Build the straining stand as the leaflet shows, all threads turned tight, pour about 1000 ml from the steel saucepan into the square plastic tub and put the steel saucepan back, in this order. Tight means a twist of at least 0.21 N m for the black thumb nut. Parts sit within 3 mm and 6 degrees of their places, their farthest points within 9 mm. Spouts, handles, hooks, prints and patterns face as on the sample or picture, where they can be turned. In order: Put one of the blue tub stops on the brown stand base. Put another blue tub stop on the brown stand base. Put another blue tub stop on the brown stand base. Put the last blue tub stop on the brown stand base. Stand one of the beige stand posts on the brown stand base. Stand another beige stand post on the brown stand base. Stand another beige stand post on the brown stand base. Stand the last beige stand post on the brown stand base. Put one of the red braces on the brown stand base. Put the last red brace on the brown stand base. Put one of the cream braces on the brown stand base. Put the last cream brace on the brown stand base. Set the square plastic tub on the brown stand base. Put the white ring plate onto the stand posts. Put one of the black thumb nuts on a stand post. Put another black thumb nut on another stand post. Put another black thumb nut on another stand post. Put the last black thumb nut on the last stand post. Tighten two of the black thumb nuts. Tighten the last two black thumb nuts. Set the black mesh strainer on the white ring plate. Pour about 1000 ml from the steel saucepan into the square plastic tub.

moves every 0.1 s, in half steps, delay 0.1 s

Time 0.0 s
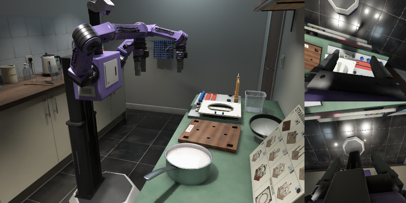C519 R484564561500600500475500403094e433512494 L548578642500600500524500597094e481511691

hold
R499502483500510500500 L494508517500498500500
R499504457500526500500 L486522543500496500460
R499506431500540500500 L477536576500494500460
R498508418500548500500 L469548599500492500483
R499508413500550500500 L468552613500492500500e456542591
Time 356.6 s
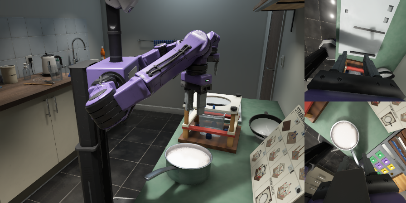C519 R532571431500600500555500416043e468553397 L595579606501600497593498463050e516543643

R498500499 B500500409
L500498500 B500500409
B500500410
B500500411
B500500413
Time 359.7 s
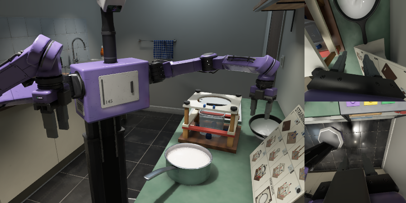C519 R433571398500600500478500403043e361553423 L617600484498600497570499428050e576550557

L556586520499456502500e506534487
L555588511499456502500
L554586501500456500500
L549582494502458501500
L543572489502464501500
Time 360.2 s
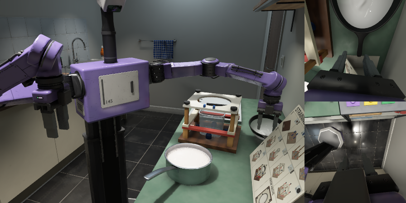C519 R433571398500600500478500403043e361553423 L628618487497600497588501453050e577556554

L527548491500476500500
L513524494
hold
hold
hold
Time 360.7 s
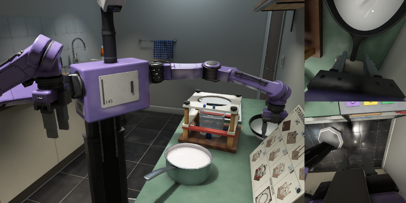C519 R433571398500600500478500403043e361553423 L633626485497600497594501466050e576559547

hold
hold
L498526499
L497554501498502499500
L497576501
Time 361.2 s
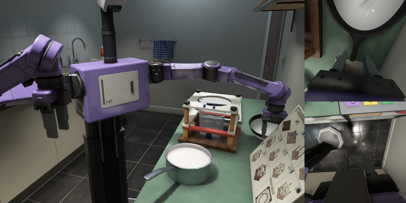C519 R433571398500600500478500403043e361553423 L633627485498600497594501466050e576559547

L497576501
L498554499
hold
hold
hold
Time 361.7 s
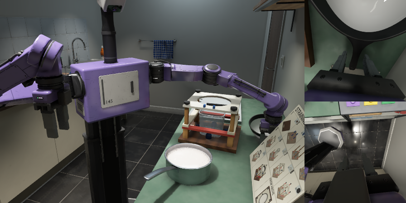C519 R433571398500600500478500403043e361553423 L632639485498600496594501465050e576564545

hold
L502500501500500500460
L502500501500500500460
L500500500500500500460
L500500500500500500479
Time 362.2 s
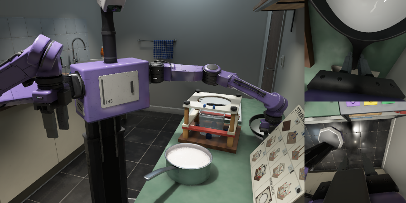C519 R433571398500600500478500403043e361553423 L633639485498600496594500465021e576564545

hold
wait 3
L502476508
L505450515
L508424524e504478534
L506410532
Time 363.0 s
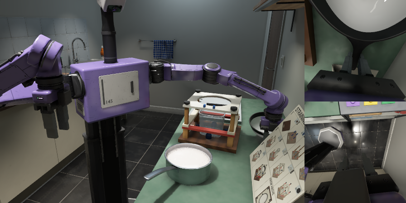C519 R433571398500600500478500403043e361553423 L633635486498600496594500465021e576562547

L494396534499504502500
L477386533498508503500
L454378513494512506500
L436378492493516507500
L422386466493516507500
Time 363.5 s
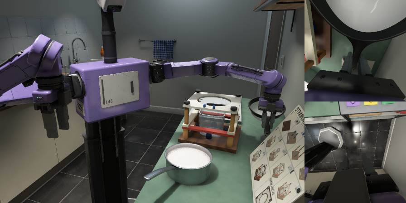C519 R433571398500600500478500403043e361553423 L629613492497600493592501461021e576556558

L412396448495518508500
L404410436495516508500e497474491
L397418431495516508500e497478486
L390426431493516507500
L385432431493516507500
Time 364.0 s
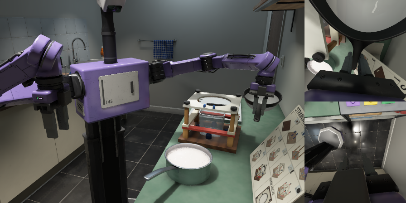C519 R433571398500600500478500403043e361553423 L611593481491599489587503451021e575550560

L382436431493516507500
L382440429493514507500
L382442429493514507500e495474463
L381444430491514506500
L381444433491514506500
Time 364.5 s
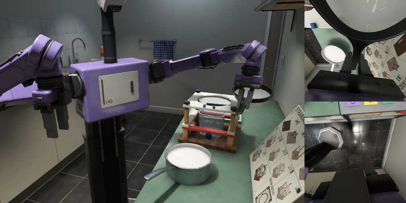C519 R433571398500600500478500403043e361553423 L590582468486598486582503443021e575544555

L383446434491514506500
L394450439492512505500
L409458449494510506500e489478457
L441472467496506502500
hold
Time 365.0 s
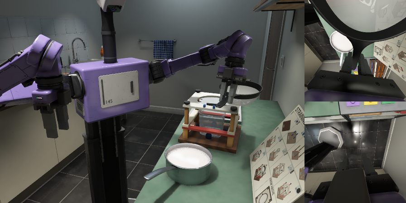C519 R432571398500600500478500403043e361553423 L566570454481596482576503435021e572538546

hold
hold
hold
hold
B499500504
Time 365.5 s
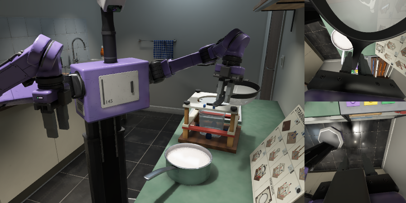C519 R433571398500600500478500403043e361553423 L564569453480596481575503434021e572537544

B496500515
B491500533
R502498504 B487499551
L503498509 B484499565
R504496505 B482499572
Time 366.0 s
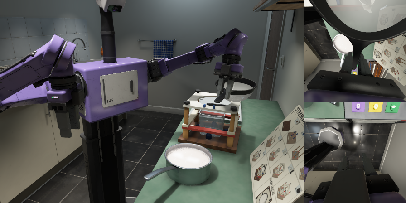C519 R444571400500600500487500401043e368553419 L569569467482596480582503442021e569537556

R503500502 B481499574
B481499571
B483499563
B487499550
R498500499 B491500534
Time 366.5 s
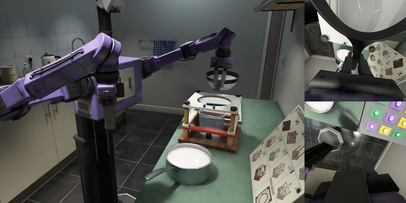C519 R469571411500600500511500401043e392553411 L574569507487596475593503463021e553537593

R498500496 L500500496 B496500516
L500502493
L498500492
hold
hold
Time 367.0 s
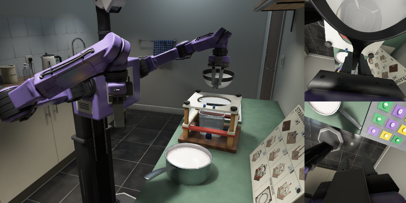C519 R473571413500600500516500401043e398553410 L574569513489596475594503467021e548537601

hold
R499500502
hold
hold
R500500500 L483506475497504501500
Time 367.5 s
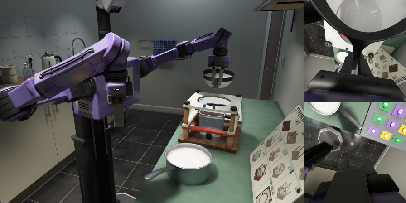C519 R473571413500600500515500401043e397553410 L574569513489596475594503467021e548537601

L466514452494506501500
L447522423490510501500
L439526411488512500500
L439524411488512500500e511512457
L449522424490510501500
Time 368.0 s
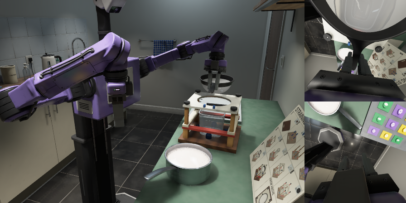C519 R473571414500600500515500401043e398553410 L567573501487595471592501462021e549537597

L466514452
L484506478
hold
hold
hold
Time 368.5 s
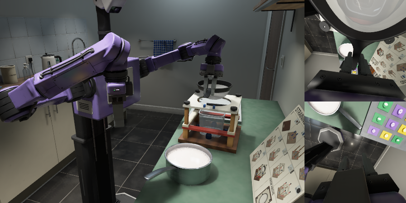C519 R473571414500600500516500401043e398553410 L561575493485594468591500459021e550539591

hold
L500520500499500497500
L501540503499502497500
L499560502
L501564503
L500564500
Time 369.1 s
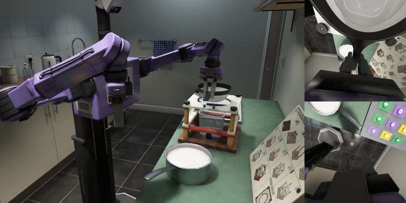C519 R473571413500600500516500401043e398553410 L561580493486594468591499458021e551541592

L500562500
L500554500e506526506
L499544502e505524503
L499532502
L500526500
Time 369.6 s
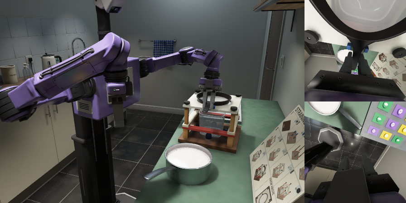C519 R473571413500600500516500401043e398553410 L561592493486594468591499458021e552546593

L500516500
hold
hold
R522522507500490500500 L500502500500500500525
R546546513500478500508 L500498500
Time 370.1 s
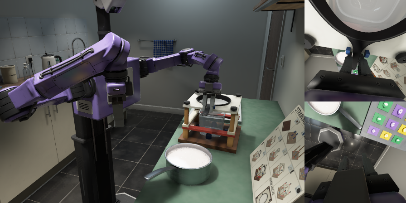C519 R473571413500600500516500401043e398553410 L561595493486594468591499458021e552547593

R571574519500466500500 L500472500
R583588522500460500500 L499444497500498500500
R588594526500456500500 L494432487503490502500
R590598527501456498500 L484438473508482503500
R590598527501454498500 L474462455513470506500e494464444
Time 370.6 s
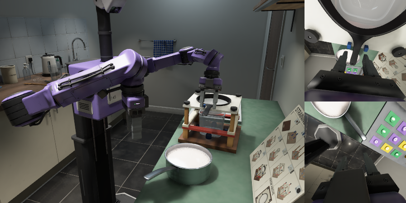C519 R486585417499600500536500407051e407556408 L561589493486594468591499459046e552544592

R590600527501456498500 L470482443515464507490
R587602527500456500500 L468500435516458508500
R584600528500458500500 L468506435517456506500
R575592524499460497500 L466510438516454505500
R561578520499466497500 L465514440516454505500
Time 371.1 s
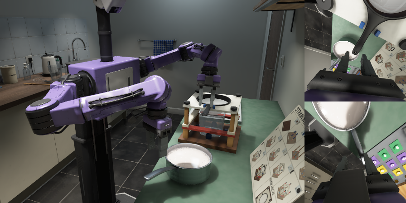C519 R502603422499600500561501420051e423563408 L556585483489596474598506480036e550536579

R539550513499478497500 L467520443514454504500e479484425
L470528447515456503500
L474536452515456503500
L475544458515456503500
R500500500 L476550463513454501500
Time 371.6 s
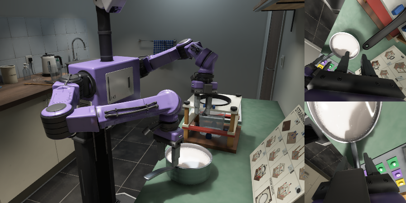C519 R512615426500600500574500433051e430567409 L549589470493598483598510516036e545532563

L478556467514454500500
R500500500 L482562472513454499500e478512445
L485566476513454499500
L485572479513454499500
L484572480513454499500
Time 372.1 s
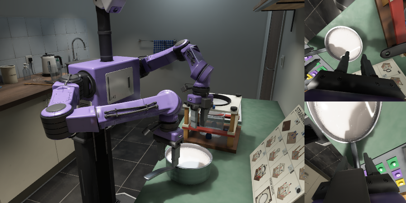C519 R512615426500600500574500433051e430567409 L545601463497600492587507548036e540533551

L485572483512454496500
L486568484509458497500
L491548492507472497500
hold
L500506500
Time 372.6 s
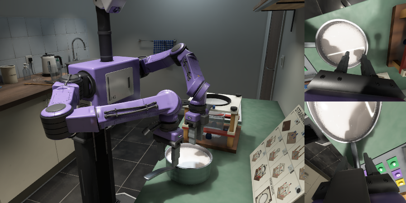C519 R512615426500600500574500433051e430567409 L542615459500600499569501573036e535537540

L500500500500498500500
hold
hold
hold
R498522499
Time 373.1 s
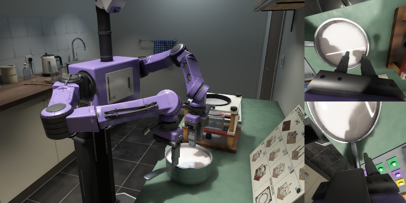C519 R512615426500600500574500433051e430567409 L542616459500600500567500574036e535538540

R498544499500498500500
R498562499
R498562499
R500546500
hold
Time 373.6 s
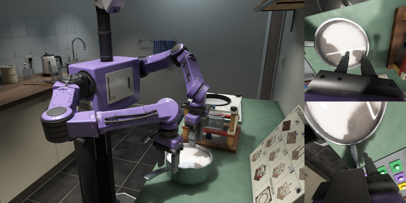C519 R512623425500600500575500434051e429570409 L542616459500600500567500574036e535538540

hold
hold
R500500500500500500460
R500500500500500500460
R500500500500500500461
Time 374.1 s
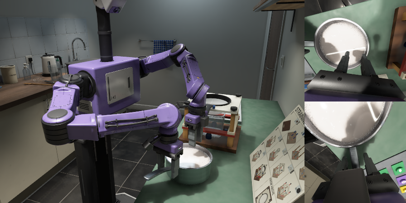C519 R512626426500600500575500434040e429571410 L542616459500600500567500574036e535538540

hold
hold
hold
hold
hold
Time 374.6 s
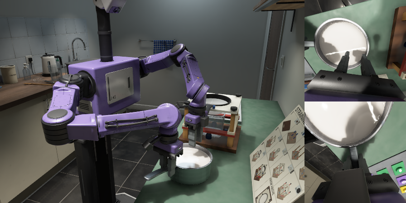C519 R511626426500600500575500434023e429571410 L542616459500600500567500574036e535538540

hold
R498500496
R496500495
R490500489e487506499
R485500483 Le505506503
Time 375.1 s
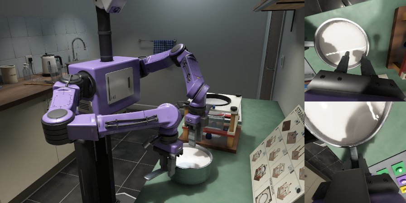C519 R511626425500600500575500434023e429571410 L542616459500600500567500574036e535538540

R477498476
R473498471
R471498467
R471498467
R473498468
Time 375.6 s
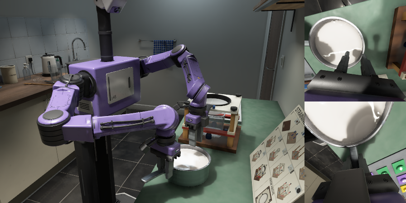C519 R509627422500600501575500434023e425572409 L542616460500600500567500574036e535538540

R477498473
R481498478
R485498483
hold
hold
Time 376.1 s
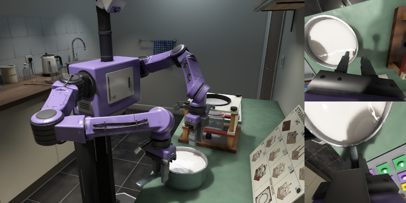C519 R505627418500600501575500434023e421571408 L542616459500600500567500574036e535538540

hold
hold
hold
hold
hold
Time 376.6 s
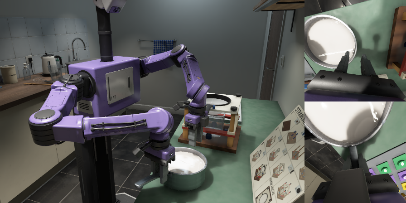C519 R504627417500600500575500434023e420571408 L542616459500600500567500574036e535538540

L498522503
R498498499 L497544505
L497564505
L498564503500498500500
L499546502
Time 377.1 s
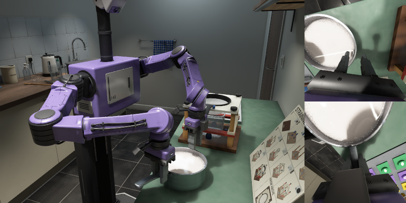C519 R504627417500600500575500434023e420571408 L542621460500600500567500574036e536540540

hold
hold
hold
L498500499501500498464
hold
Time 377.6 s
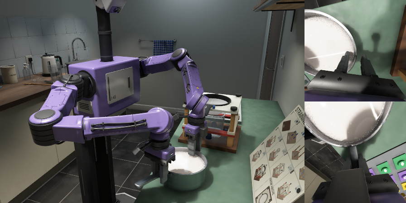C519 R504627417500600500575500434023e420571408 L542627460500600500566500575036e536543539

hold
hold
hold
hold
hold
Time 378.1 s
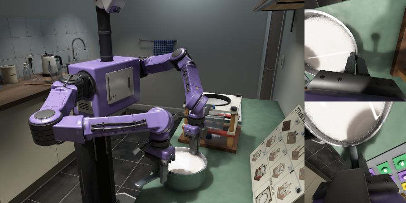C519 R504627417500600500575500434023e421571408 L541627460500600500566500575010e535543538

hold
R501486498 L503488502
R501470498 L503472502
R503440499 L508444503500502500500e502478511
R506414502498502499500 L511414505501504498500e500468514
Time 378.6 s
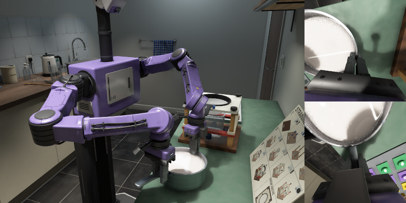C519 R504626417500600501575501434023e421571408 L542627460500600500566500575010e535543539

R507400507498504499500 L517398506
R511400509497506498500 L522396507499506497500
R515404510498508499500 L527402506499508497500
R521406509498508499500 L533406504501508498500
R524406511498508499500 L537406505501510498500
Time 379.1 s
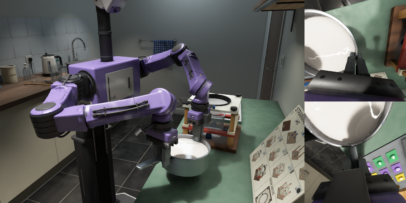C519 R506610418499600501573501432023e424564408 L545611460499600500568501574010e535536541

R525406513498508499500 L538406508501510498500e496480507
R526408519497508498500 L540406512500510496500e496480507
R526408522498508496500 L539406513500510496500e496482507
R527410525498508496500 L541410517
R530412527498508499500 L542404520499508497500
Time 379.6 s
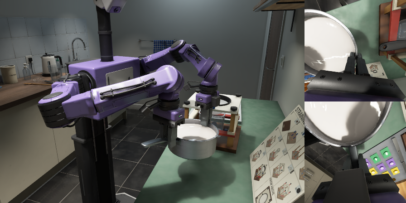C519 R512593421499600501569501428023e431557409 L552594460499600500572500570010e535532543

R532416532498508499500 L544408524499508497500
R533420538498508499500 L548412529499510497500
R535424546498508499500 L548422536501510498500
R537430553498508499500 L551430542501510498500
R540438559498508499500 L553438551501510498500
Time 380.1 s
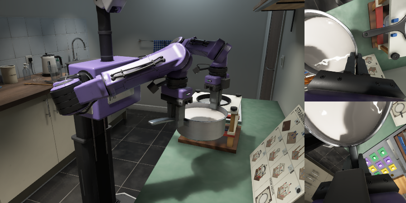C519 R519578427500600501565501424023e440548413 L562578464500600500576500565010e533529544

R542446565498508499500 L555446555
R541454569498508499500 L554454561499508497500e521494537
R542462572498508499500 L554460563499508497500e523496541
R542468575498506499500 L554468568498508499500e526498545
R543472578498506499500 L554472571500508500500e521496545
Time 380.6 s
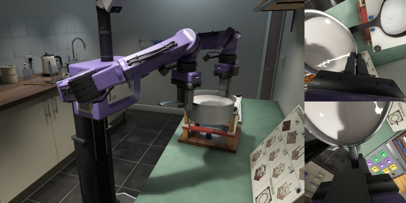C519 R527570438500600501561501421023e451542420 L572570473500600500579500561010e536527550

R542476579498506499500 L553476572500508500500
R541480581498508499500 L553478572501508498500
R541484581498508499500 L552482571501508498500
R541488581498506499500 L551486573501508498500
R541490581498506499500 L551488573501508498500
